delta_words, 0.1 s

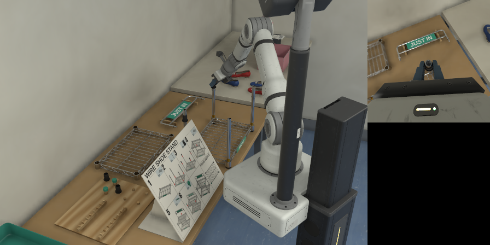R 119 962 2002, -46 76 47, 71 0 71, 20. Base. Camera 1196, -2 51 86, 100 3 0

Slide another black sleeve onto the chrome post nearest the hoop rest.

R down 5 close 5 B500500500
